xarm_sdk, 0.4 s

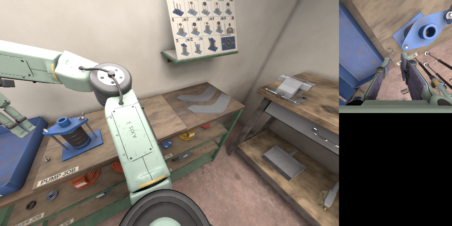R 521 461 201, 0 -1 -100, -17 -98 1, 26. Base. Camera 239 -7 487, 74 -7 -67, -9 -100 0
arm.set_servo_cartesian([520.6, 461.2, 200.6, 179.4, -0.2, -10.0])
arm.set_gripper_position(184)
base.move(0.0, 0.0, 0.0)

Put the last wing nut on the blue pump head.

arm.set_servo_cartesian([506.8, 487.1, 109.3, 179.6, -0.2, 31.2])
base.move(-0.1, 0.0, 0.0)
